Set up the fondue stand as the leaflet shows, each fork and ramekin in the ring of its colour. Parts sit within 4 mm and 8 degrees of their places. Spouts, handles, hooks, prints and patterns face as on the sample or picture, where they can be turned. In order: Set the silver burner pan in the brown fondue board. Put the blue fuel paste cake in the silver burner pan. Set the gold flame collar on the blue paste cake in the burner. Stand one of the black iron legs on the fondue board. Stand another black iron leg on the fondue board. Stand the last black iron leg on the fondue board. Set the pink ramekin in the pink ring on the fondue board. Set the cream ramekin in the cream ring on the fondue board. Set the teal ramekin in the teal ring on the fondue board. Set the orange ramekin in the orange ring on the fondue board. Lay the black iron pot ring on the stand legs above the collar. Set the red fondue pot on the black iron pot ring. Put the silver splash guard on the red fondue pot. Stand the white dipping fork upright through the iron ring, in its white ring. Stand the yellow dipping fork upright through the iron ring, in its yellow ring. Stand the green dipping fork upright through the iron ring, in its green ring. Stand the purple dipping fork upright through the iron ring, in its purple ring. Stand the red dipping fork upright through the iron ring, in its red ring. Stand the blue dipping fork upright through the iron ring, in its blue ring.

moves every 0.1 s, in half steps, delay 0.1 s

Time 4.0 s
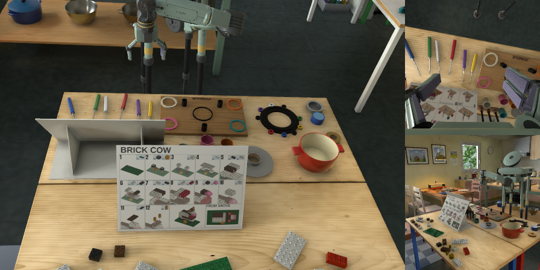C546 R462727568500600500597500526120e545692591

hold
B500501500
B502504499
B504509498
B505514496
B507519495
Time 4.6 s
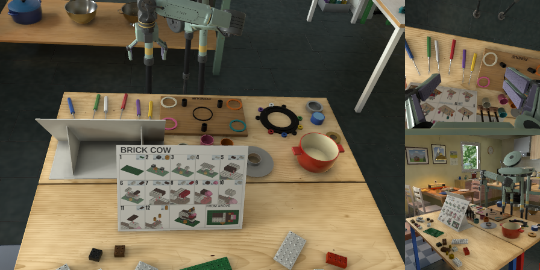C546 R463727568500600500597500525120e547692591

B509523494
B511527494
B511530493
B512533492
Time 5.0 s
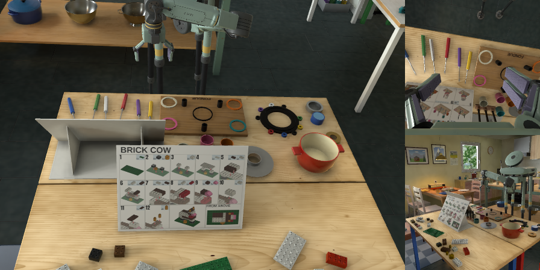C546 R471727567500600500597500524120e555692589

B514536491
B516539490
B517542489
B517543489
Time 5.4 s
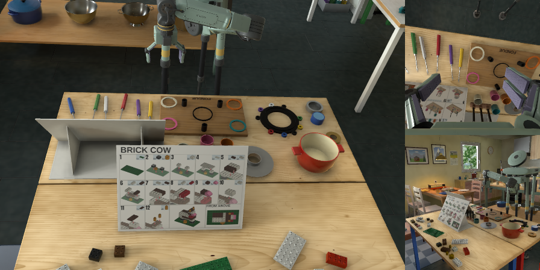C546 R483727565500600500598500521120e567692585

B517545489
B517545489
B518546488
B518546488
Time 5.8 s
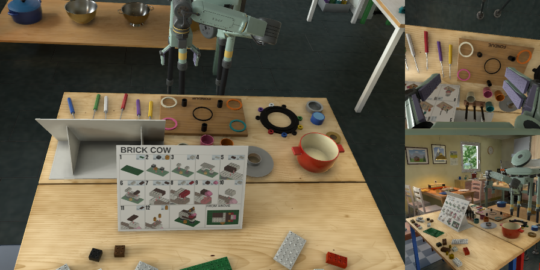C546 R498727563500600500598500518120e582692580

B518546489
B518545489
B517543489
B516540490
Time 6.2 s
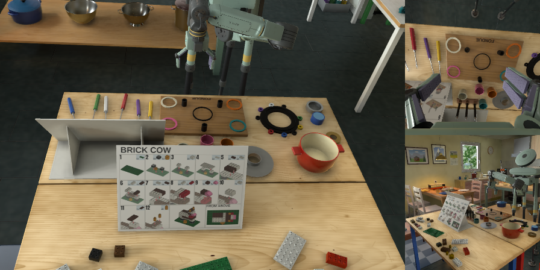C546 R513727560500600500599500515120e599692574

B515538491
B514536491
B513534491
B511529493
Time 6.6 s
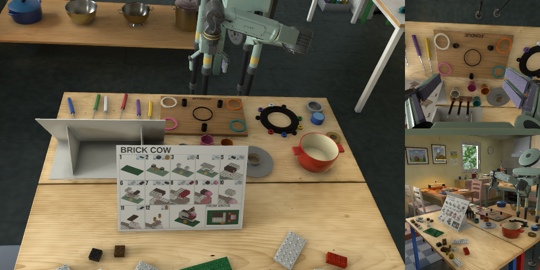C546 R526727557500600500599500512120e612692569

B509525494
B508521495
B507517495
B505513497
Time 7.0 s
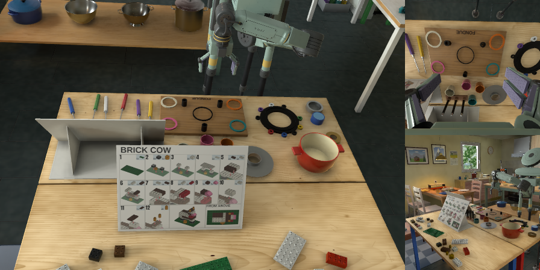C546 R535727555500600500599500510120e621692565

B503508498
B501504499
hold
hold
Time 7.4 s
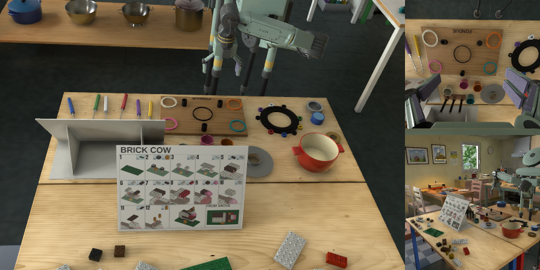C546 R538727554500600500600500509120e624692564

hold
hold
R512486504500498500476
R526474506501496502500
R553480513503494501500
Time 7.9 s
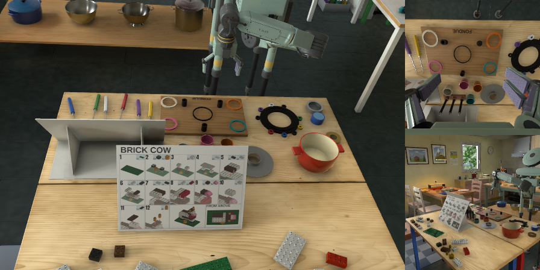C546 R538726554500600500600500510119e624692564

R575498518503492501500
R592516522503490501500e586516560
R601528523505488502500e597512581
R601532525505488502500e590518586
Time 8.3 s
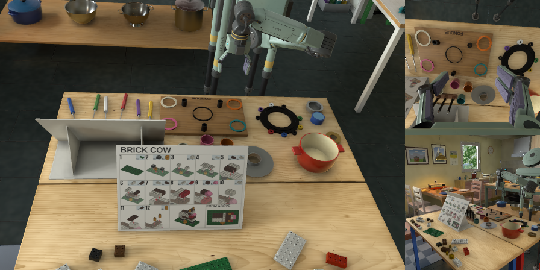C546 R553725558498600501599501515096e637694572

R601534525504490500500e587514598
R599534524504490500500e577516600
R599534524504488500500e569510612
R601536525504488500500e561518615
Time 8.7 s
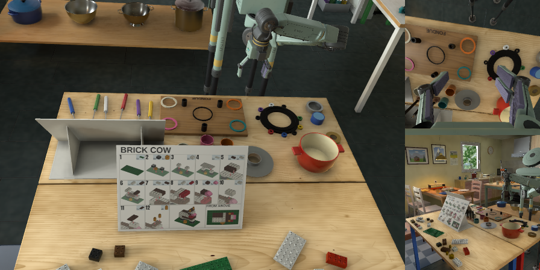C546 R574732563497600504597502523096e656698592

R603536524504490500500e550510624
R599534524504490500500e538502627
R601534523504488500500e527502625
R601534523504488500500e516504617
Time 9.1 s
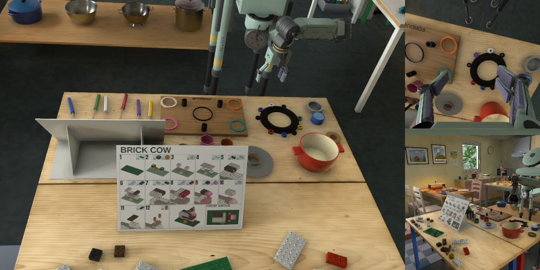C546 R595739567495600506595503531096e667700617

R603534524504490500500e508506612
R601534523504490498500e504512598
R599534524504490498500e495502591
R599534524504488500500e492504584
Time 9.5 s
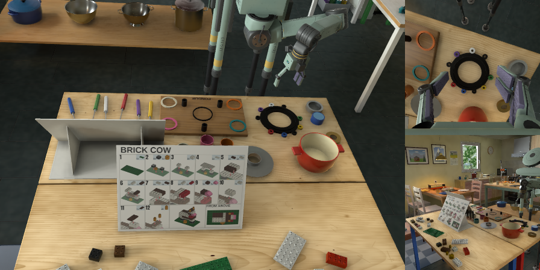C546 R618748573493599509592503539096e669703645

R601534525504488500500e491512573
R599534524504490498500e486498564
R601536523504490498500e485496558
R595542521504488498500e492512538
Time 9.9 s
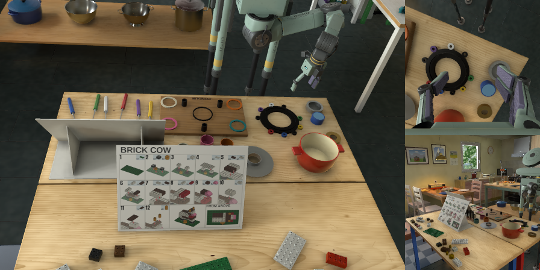C546 R636754578492599511589502546096e667704657

R588554519504488498500e499530529
R572564516504490498500e501532519
R552570511504492498500
R530566505502494499500
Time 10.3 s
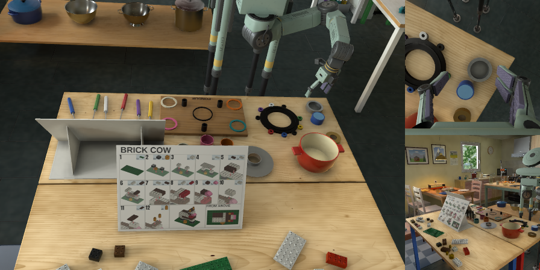C546 R655765582490599513585501553096e666709664

R515558500502494499500
R504534500
hold
hold
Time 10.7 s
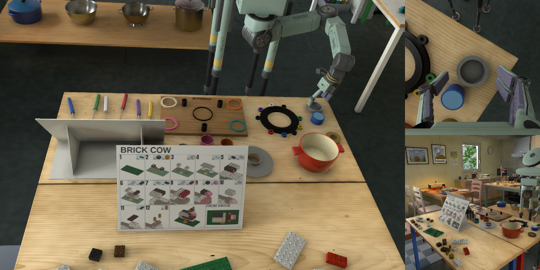C546 R659776583489598515583501556096e667714664

hold
R500510500
R498520501499500498500
R498526501
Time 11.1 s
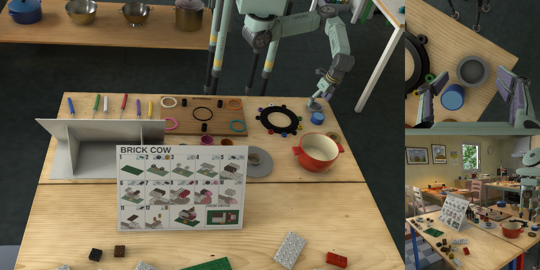C546 R659777583490598514583500556096e667714664

R500524500
R500524500
R500522500
R500514500
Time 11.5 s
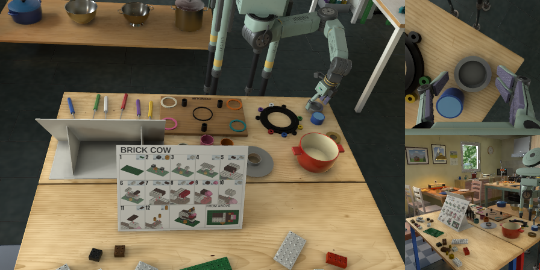C546 R659782583491599514583500556096e668717664

hold
hold
hold
R500500500500500500460
R500500500500500500460
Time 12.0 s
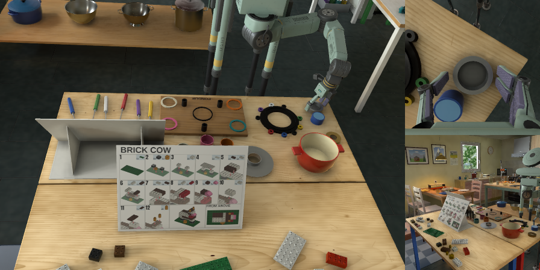C546 R659784583491599514583500556095e668718664

R500500500500500500460
R500500500500500500460
R500500500500500500460
R500500500500500500490
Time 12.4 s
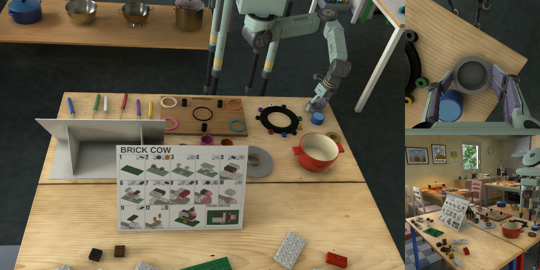C546 R659784583491599514583500556077e668718664

R500500500500500500490
R500500500500500500490
R500490500
R500474500
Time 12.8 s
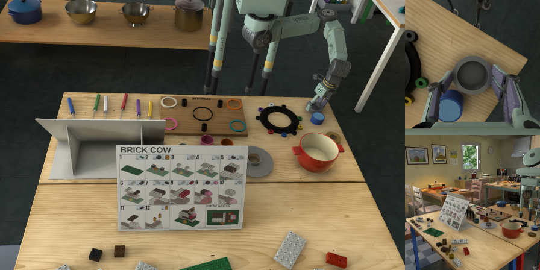C546 R659783583491599514583500556077e668717664

R488454498
R474438494
R447438487
R421448481
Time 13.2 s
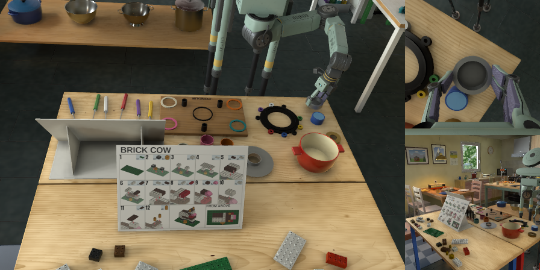C546 R655774582491599514583500556077e667713664

R402464478
R395480477
R390488476
R390492476e506476432
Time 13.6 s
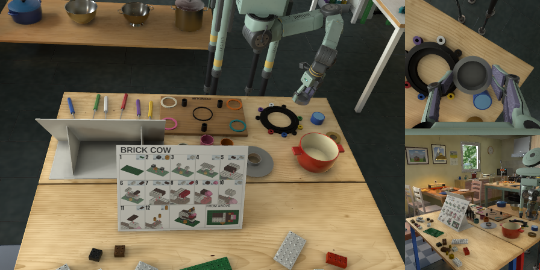C546 R634767578492599514583499556077e668708656

R390494475e505474424
R390494475e500474413
R390494475e498478408
R388494475e491474400
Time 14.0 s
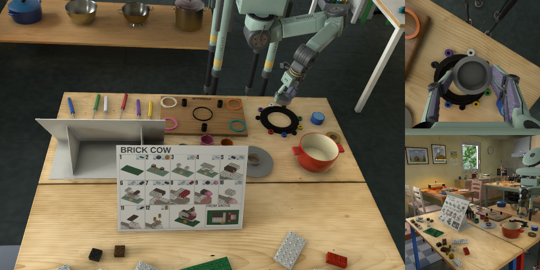C546 R609766572492599514583499556077e669701635

R388494475e484476394
R391494474e481496387
R389492473e477512377
R391492474e463502381
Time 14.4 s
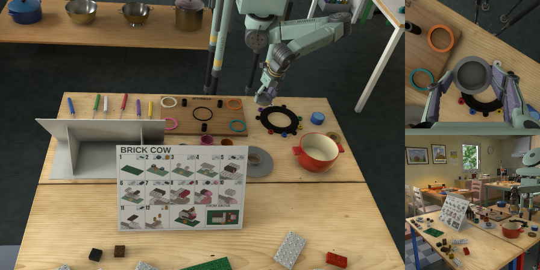C546 R589764568492599514583499556077e666698618

R390494475e451492384
R390494475e446510382
R389494473499500503500e437514385
R387494474e426500395
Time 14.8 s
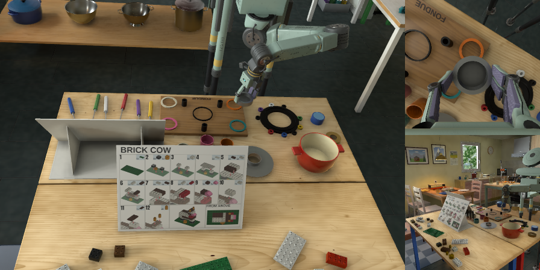C546 R566763563491599514583499556077e656698593

R390494475e416484409
R392492476e413490417
R392500476e414522414
R394514475e412532420
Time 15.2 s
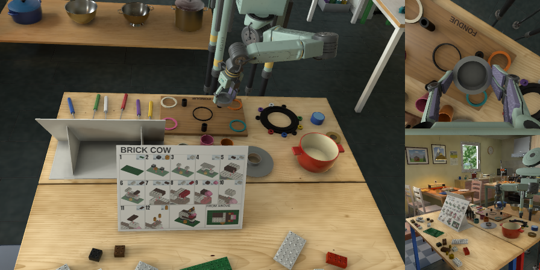C546 R543762558491599514583499556077e639697572

R411534479e423526439
R433550485e441522457
R461556490e468524475
R484552494e488524486
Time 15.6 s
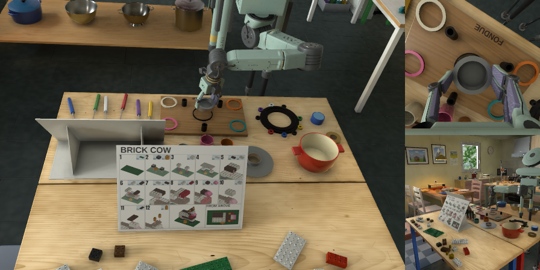C546 R526771554491599515583499556077e621704557

R496536495e500518494
R500518500e499506498
R500504500
hold
